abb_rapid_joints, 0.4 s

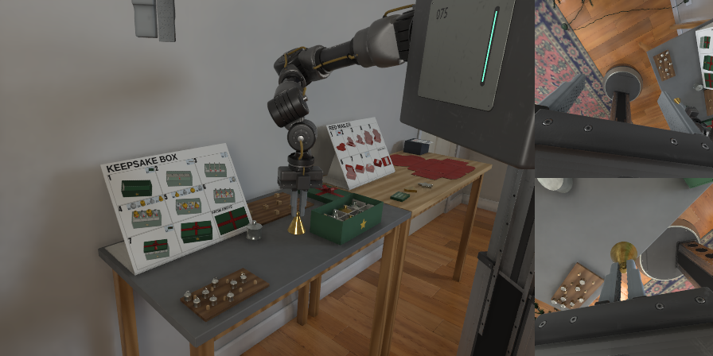R joints 71 53 -109 131 -70 -31 71, 313 -322 154, 1 0 -100, -100 -6 -1, 11. L joints 130 6 -116 72 -84 43 150, 571 118 574, 1 0 -100, 0 -100 0, 110. Torso joints 878. Base. Camera 484 585 546, -9 -95 -31, -100 9 3
T_ROB_R: MoveAbsJ [70.9,53.3,-109.0,131.1,-70.2,-31.3,70.6], vmax, fine, tool0;
T_ROB_R: g_MoveTo 10.5;
T_ROB_L: MoveAbsJ [129.5,5.9,-116.0,72.3,-83.8,43.2,149.6], vmax, fine, tool0;
T_ROB_L: g_MoveTo 110.0;
Set_torso [878.0];
Set_base [0.0,0.0,0.0];

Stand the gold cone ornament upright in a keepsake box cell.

T_ROB_R: MoveAbsJ [64.0,71.8,-110.6,137.9,-61.9,-38.3,54.2], vmax, fine, tool0;
T_ROB_R: g_MoveTo 0.0;
T_ROB_L: MoveAbsJ [129.5,6.0,-115.8,72.6,-83.8,43.0,149.8], vmax, fine, tool0;
